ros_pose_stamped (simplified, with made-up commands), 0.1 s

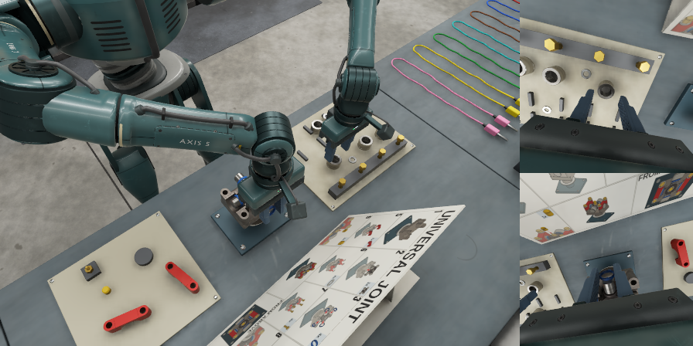R 540 2 122, 6 0 -100, 0 -100 0, 26. L 488 252 57, 0 1 -100, -1 -100 -1, 45. Base. Camera 761 -211 716, -43 35 -83, 62 78 1
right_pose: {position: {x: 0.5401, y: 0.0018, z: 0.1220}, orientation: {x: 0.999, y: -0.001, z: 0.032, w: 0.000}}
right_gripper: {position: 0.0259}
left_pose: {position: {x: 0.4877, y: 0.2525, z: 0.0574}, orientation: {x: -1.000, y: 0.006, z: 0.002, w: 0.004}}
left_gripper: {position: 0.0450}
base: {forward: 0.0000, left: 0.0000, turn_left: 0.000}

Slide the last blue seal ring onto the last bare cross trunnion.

right_pose: {position: {x: 0.5356, y: 0.0037, z: 0.1220}, orientation: {x: 1.000, y: 0.004, z: 0.023, w: -0.001}}
right_gripper: {position: 0.0211}
